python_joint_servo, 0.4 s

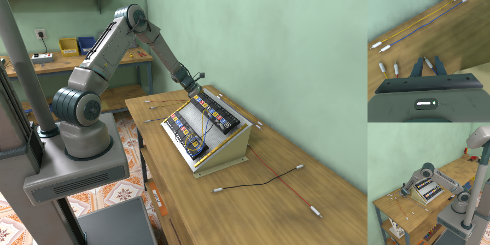R joints -42 50 -18 98 -68 28 124, 661 184 29, 61 -36 -71, -50 -87 0, 30. Torso joints 484. Base. Camera 124 -675 564, 35 76 -55, 91 -41 1
arm.servo_j([-0.737, 0.870, -0.305, 1.712, -1.194, 0.489, 2.163])
arm.gripper.move(0.030)
torso.move(0.484)
base.move(0.000, 0.000, 0.000)

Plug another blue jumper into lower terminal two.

arm.servo_j([-0.748, 0.903, -0.321, 1.706, -1.211, 0.470, 2.202])
